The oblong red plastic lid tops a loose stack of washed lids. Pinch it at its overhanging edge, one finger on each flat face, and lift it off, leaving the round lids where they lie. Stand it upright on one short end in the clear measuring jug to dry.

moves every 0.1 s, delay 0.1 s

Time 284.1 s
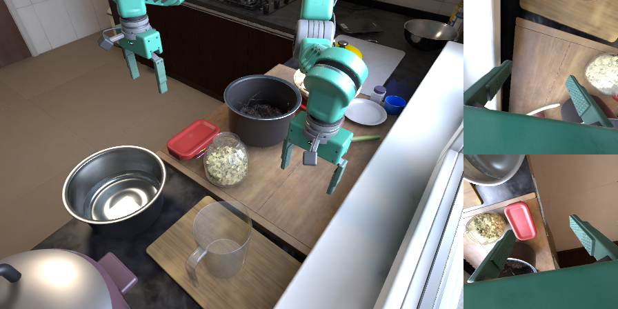C546 R438616424500600500422500562104e454578514 L537633357500600500421500562104e549595447

hold
B500495500
B500482500
B500466500
B500455500
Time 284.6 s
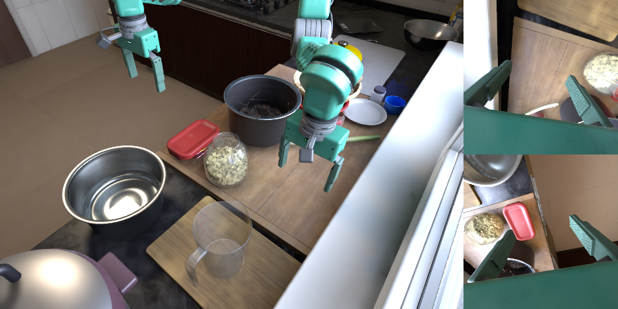C546 R433616428500600500422500562104e448578518 L532633361500600500421500562104e544595451

B500452500
B500459500
B500473500
hold
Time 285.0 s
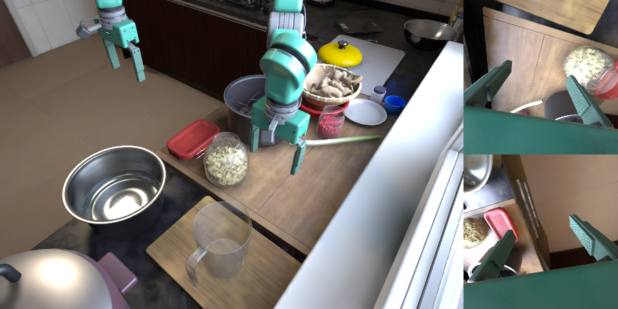C546 R418616440500600500422500562104e435578529 L517634372500600500422500562104e530595462

hold
hold
hold
hold
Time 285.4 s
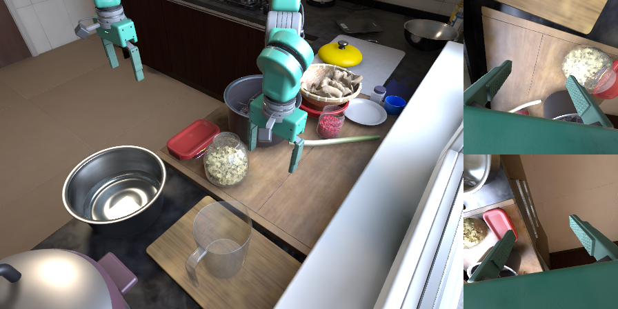C546 R419616439500600500422500562104e435578529 L518633372500600500421500562104e530595462

hold
R496500503 L496497506499500499460
R491500507 L491495513497501498460
R485500513 L484491525493502494460
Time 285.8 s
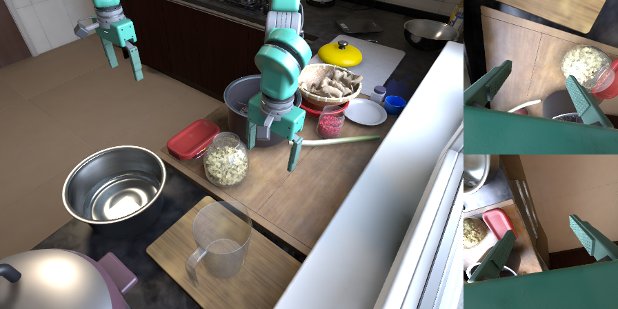C546 R417616440500600500422500562104e434578530 L516632374502600498422502562104e530596465

R480500517 L478487533489502490500
R477500519 L474485540487503488460
R478500518 L473485541486504488460
R483500514 L472485541486504488460
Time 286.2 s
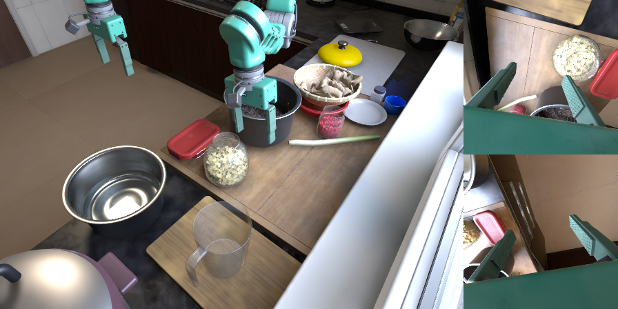C546 R408616447500600500422500562104e432579535 L506626389517596479427526563078e528602483

R489501510 L472486541486503488461
R494500504 L472487541486503487500
L471489543486503487500
L471491543486503487500
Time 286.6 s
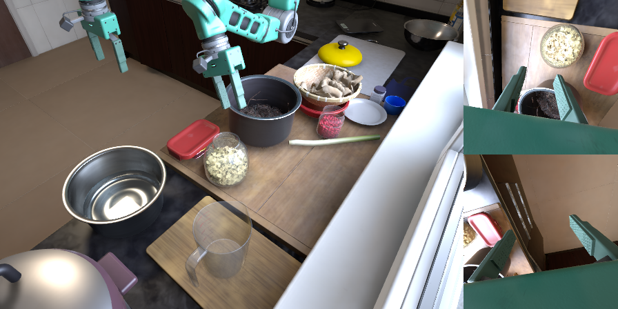C546 R405616450500600500422500562104e432580536 L493620407533585459437552558042e533603496

L471493543486503488500
L470496543486504488500
L470499543486504488500
L472504539487503488500
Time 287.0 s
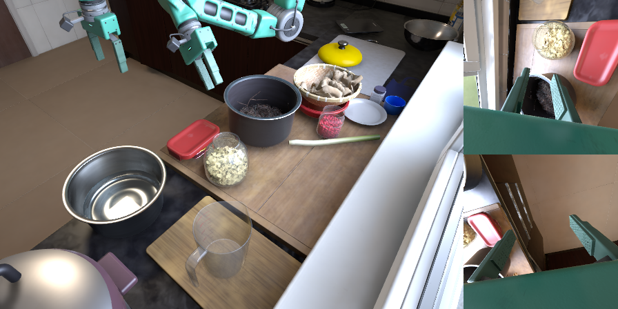C546 R405616450500600500422500562104e432580536 L481618425544567440452573548039e536603499

L475508534489502489500
L477512530490502490500
L480516526491502491500
L483519523491502492500
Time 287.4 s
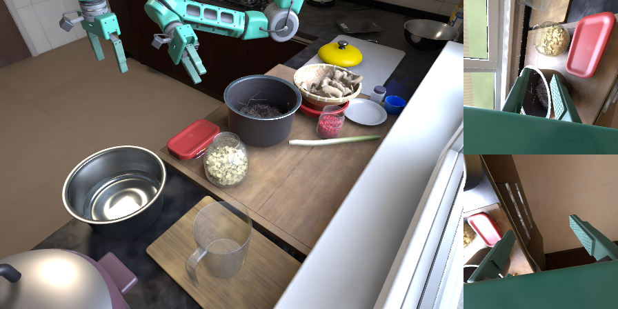C546 R405616450500600500422500562104e432580536 L471622438550550429465586536039e532601498

L486523520490502492500
L486534518488503490500
Re500501500 L488544514487503488500e474496502
L493550508486503488500
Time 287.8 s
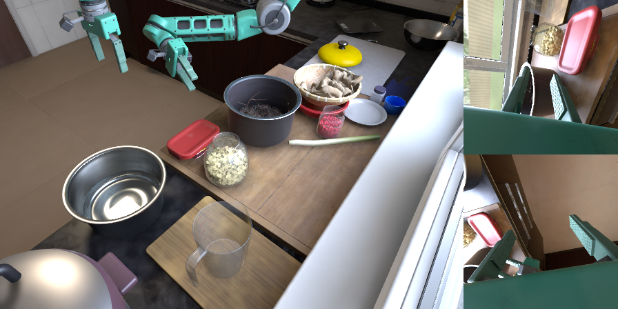C546 R405616450500600500422500562104e432580536 L465636446553529421480596521039e523597499

L498550501487504488500
R500500500 L501547496488504489500
L502542494489503490500
L502532494493502494500
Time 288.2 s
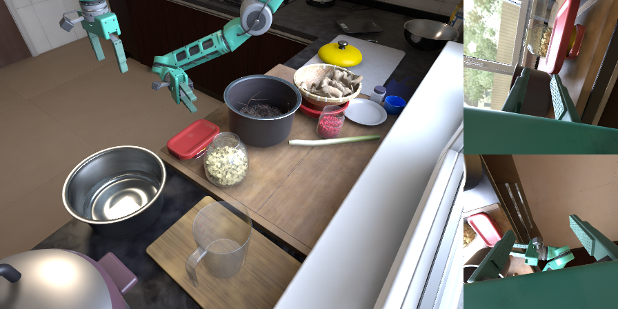C546 R405616450500600500422500562104e432580536 L465655445553504415497600503039e508597499

L502520495497501497500e481499499
Re500498501 L502510497
hold
hold
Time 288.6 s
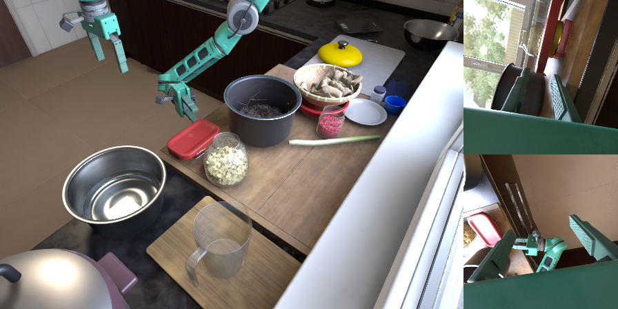C546 R405616450500600500421500562104e432580537 L465661444552500414500600500039e502597499

hold
L502500497
L504500493
L507499487
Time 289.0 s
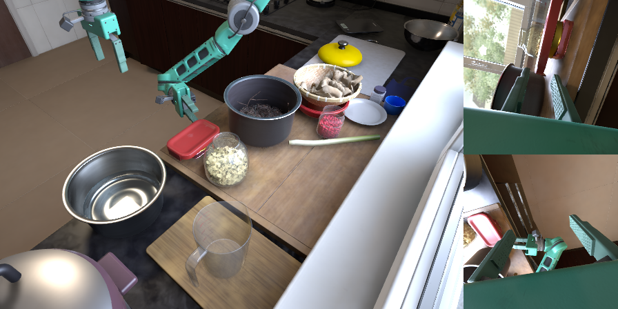C546 R405616450500600500422500562104e432580537 L466661443552500414500600500039e503597498

L509499483
L512500481
L511500481500500500471
L508500485
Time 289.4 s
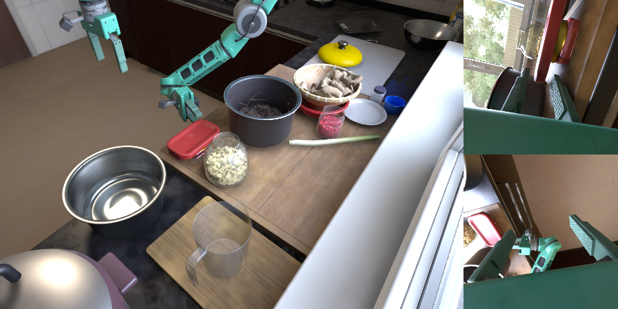C546 R405616450500600500422500562104e432580537 L471661435552500415500600500039e509599496

L505500491
hold
L501500499
hold
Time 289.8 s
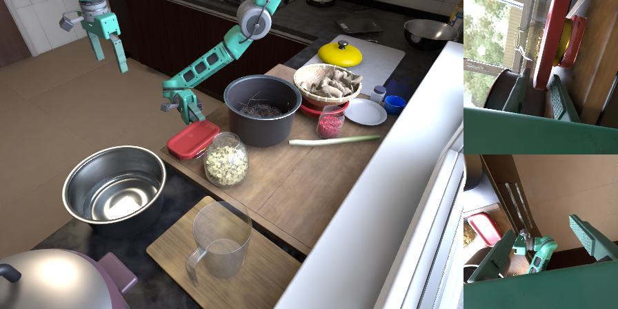C546 R405616450500600500422500562104e432580537 L472661432552500415500600500029e511600496

hold
hold
hold
L500495500
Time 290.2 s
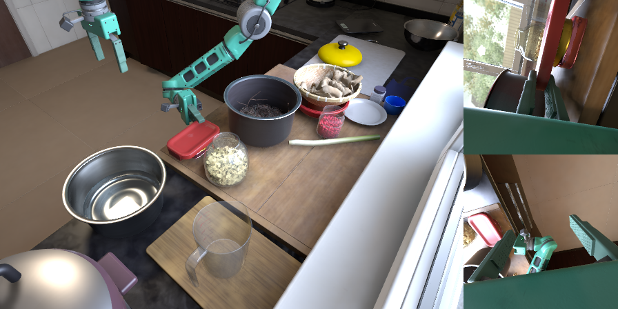C546 R405616450500600500422500562104e432580537 L472661432552500415500600500016e511600496

L500488500500500500493
L500475499
L500461498501501498500
L500452495504502493500
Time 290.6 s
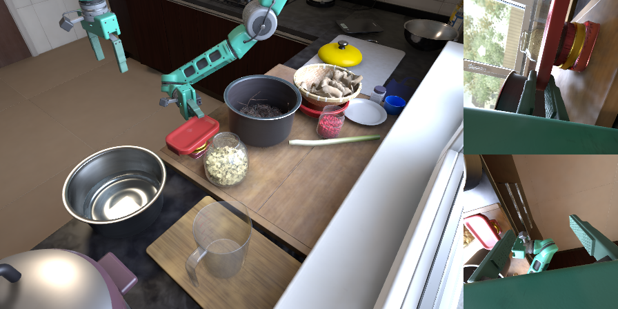C546 R405616450500600500422500562104e432580537 L472651432551501414501600502016e520601497

L501448493507504488500
L501446490508505485500
L501447487509505485500
L501449483509505484500
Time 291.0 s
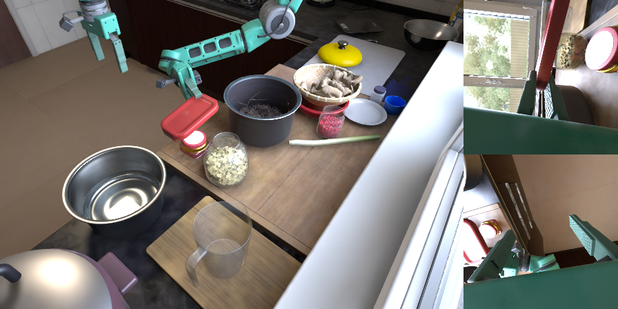C546 R405616450500600500422500562104e432580537 L472629428546503411520597514016e533600499

L502451480509505484500
L503453475509505484500
L504455471510506485500
L504459467510506485500
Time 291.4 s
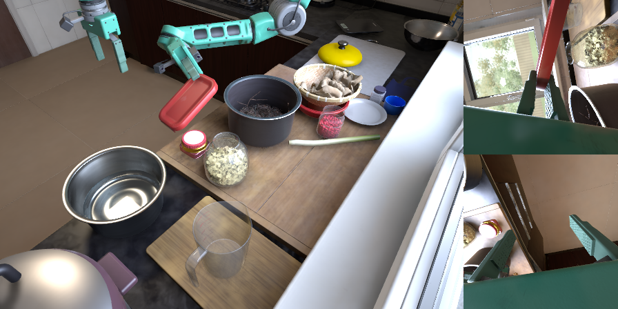C546 R405616450500600500422500562104e432580537 L474609418540507409542587525016e539598500

L505463464509506485500
L506469460509505485500
L507473455510505485500
L507479453510506485500
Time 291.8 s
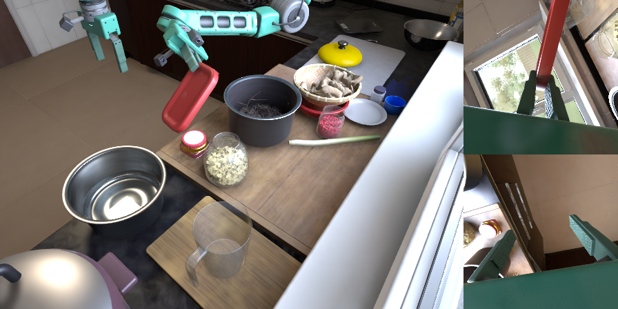C546 R405616450500600500422500562104e432580537 L477595401535513407562571533016e539596501

L507483451510506485500
L508488449510506485500
L508492448510506485500
L509498447510506484500
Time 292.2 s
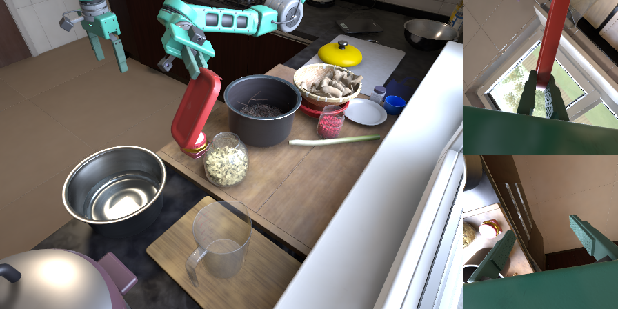C546 R405616450500600500422500562104e432580537 L480589379531519407578550537016e533595497

L508501448510506485500
L508504447510506485500
L508506447511506485500
L509509447511505485500
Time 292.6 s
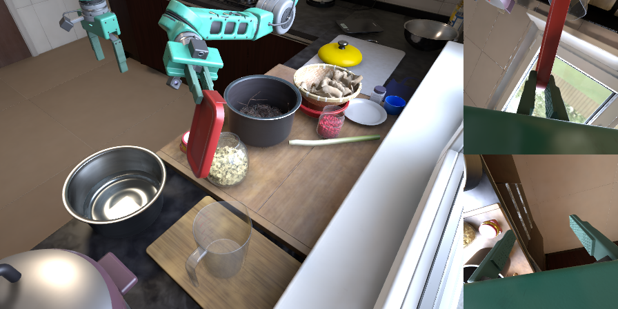C546 R405616450500600500422500562104e432580537 L484590357529527408590525535016e525593487

L509511449510505486500
L509513450509505487500
L508514454508504489500
L506511464505503493500
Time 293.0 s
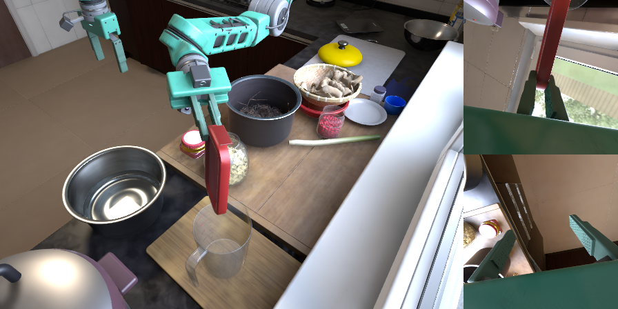C546 R405616450500600500422500562104e432580537 L489594336529533410595503531016e519589473

L503508477
L501506490
L500503497501500500500
hold
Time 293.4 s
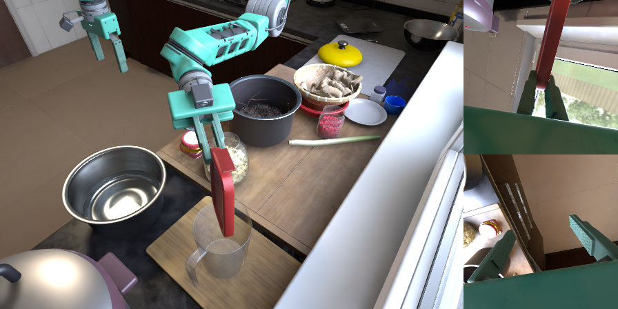C546 R405616450500600500422500562104e432580537 L490596330528534410595500530016e518587469

hold
L500504499
L500509499
L500518499
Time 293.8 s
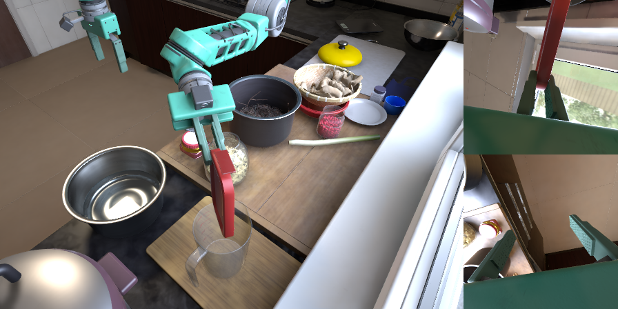C546 R405616450500600500422500562104e432580537 L490598330528535411595500530016e518587468

L500527499501499500500
L500537499
L500544500
L500547501
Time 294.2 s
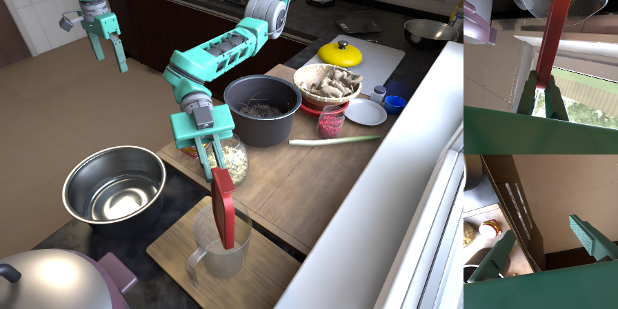C546 R405616450500600500422500562104e432580537 L490612329529535411595500531016e518589468

L500546500
L500539500
L500531500
L500525500
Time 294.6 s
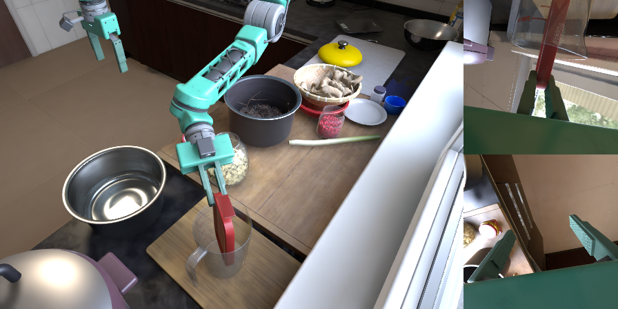C546 R405616450500600500422500562104e432580537 L490629330529535411595500531016e517591467

L500519500500500500516
L500511500
L500506500
L500503500
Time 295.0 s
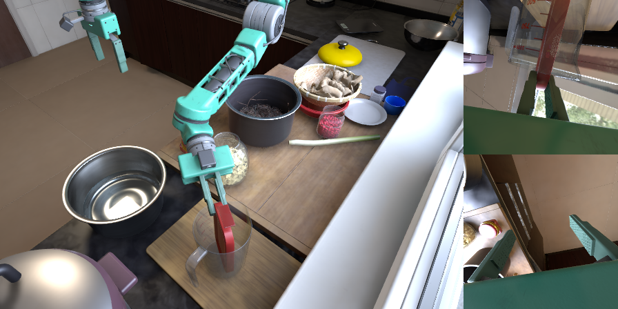C546 R405616450500600500422500562104e432580537 L490635330529535411595500531016e517591466

hold
hold
hold
hold
